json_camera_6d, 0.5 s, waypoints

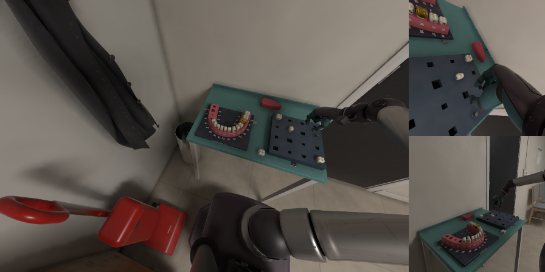R 512 -49 655, 0 55 83, -33 -79 52, 12, tips 15 28 124, 15 66 125, 7 43 74, -10 40 66, -21 39 59. Base. Camera 1416, 0 -56 -83
{"arm": {"position": [0.512, -0.049, 0.655], "rotation": [-0.945, 0.271, -0.182, -0.327, -0.788, 0.523], "gripper": 0.012, "thumb": [0.015, 0.028, 0.124], "index": [0.015, 0.066, 0.125], "middle": [0.007, 0.043, 0.074], "ring": [-0.010, 0.040, 0.066], "little": [-0.021, 0.039, 0.059]}, "base": [0.000, 0.000, 0.000]}

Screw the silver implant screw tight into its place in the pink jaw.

{"arm": {"position": [0.580, -0.011, 0.686], "rotation": [-0.982, 0.157, -0.103, -0.188, -0.817, 0.545], "gripper": 0.014, "thumb": [0.015, 0.025, 0.124], "index": [0.014, 0.067, 0.125], "middle": [0.007, 0.044, 0.074], "ring": [-0.010, 0.040, 0.066], "little": [-0.021, 0.039, 0.060]}, "base": [0.000, 0.000, 0.000]}
